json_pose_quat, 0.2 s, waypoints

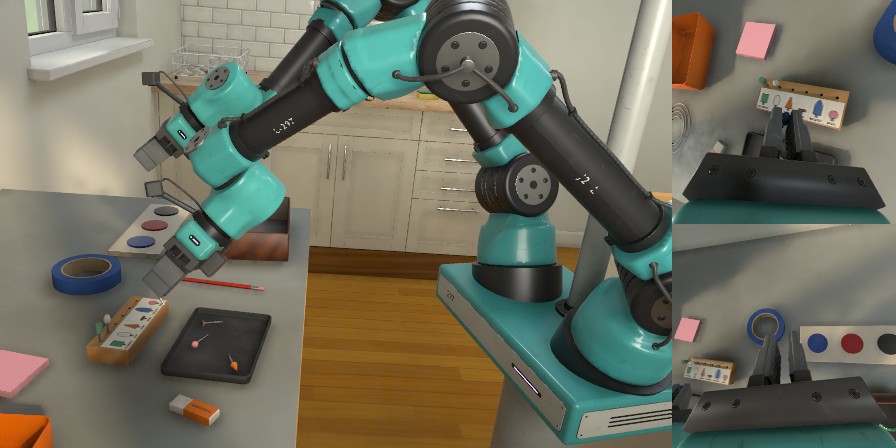R 744 -251 207, 76 -10 -64, -13 -99 0, 13. L 728 9 92, 71 11 -70, -24 -89 -39, 9. Camera 714 823 509, -27 -89 -37, -96 26 7
{"right": {"position": [0.744, -0.251, 0.207], "rotation": [0.029, 0.904, -0.060, 0.422], "gripper": 0.013}, "left": {"position": [0.728, 0.009, 0.092], "rotation": [0.138, -0.902, 0.189, -0.364], "gripper": 0.009}}

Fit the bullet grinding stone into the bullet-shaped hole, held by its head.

{"left": {"position": [0.734, -0.001, 0.092], "rotation": [0.097, -0.882, 0.172, -0.429], "gripper": 0.008}}
